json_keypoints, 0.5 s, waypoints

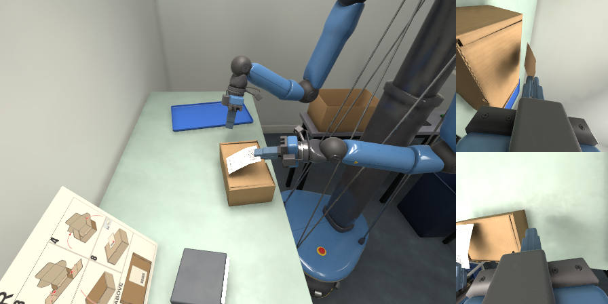R 503 -182 128, 23 21 -95, -13 -96 -24, 0. L 472 34 153, 87 -43 -23, 24 -5 97, 0. Base. Camera 732 532 635, -23 -72 -65, -96 28 2
{"right": {"points": [475.3, -207.5, 242.4, 504.8, -172.7, 130.9, 502.2, -191.9, 126.0]}, "left": {"points": [367.2, 85.2, 181.0, 474.3, 33.1, 162.8, 469.5, 34.1, 143.1]}, "base": [0.0, 0.0, 0.000]}

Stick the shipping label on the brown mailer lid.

{"right": {"points": [475.5, -207.4, 242.3, 505.0, -172.6, 130.8, 502.4, -191.8, 126.0]}, "left": {"points": [339.7, 35.5, 181.9, 448.5, -13.0, 164.1, 443.6, -12.4, 144.5]}, "base": [0.1, 0.0, 0.000]}
